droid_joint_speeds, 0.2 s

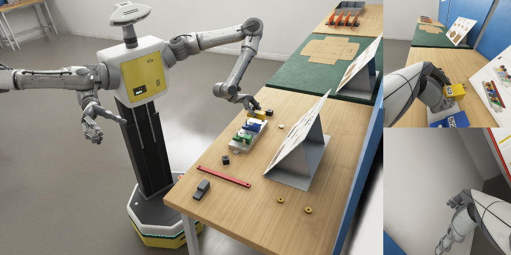R joints -53 114 68 144 -152 70 -11, 530 -324 434, 85 42 -31, 48 -86 17, 104, tips 9 -10 133, 25 112 135, 7 113 135, -11 113 131. L joints 83 75 -117 132 -141 94 33, 455 439 101, 67 14 -73, 32 -94 11, 26, tips 15 -29 134, 25 -71 135, 7 -73 135, -11 -47 60. Torso joints 810. Base. Camera 1334 -508 935, -70 43 -57, 58 81 -11

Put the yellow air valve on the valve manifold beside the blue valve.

[0.01, -0.01, 0.01, 0.01, 0.01, 0.00, -0.01, 0.00, 0.000, 0.000, 0.000, 0.000, 0.000, 0.000, 0.000, 0.000, 0.000, 0.000, 0.000, 0.000, -0.18, -0.22, -0.06, -0.17, -0.07, -0.02, 0.22, 0.89, 0.000, 0.000, 0.000, 0.000, 0.000, 0.000, 0.000, 0.000, 0.000, 0.000, 0.000, 0.000, -0.001, 0.000, 0.000, 0.00]
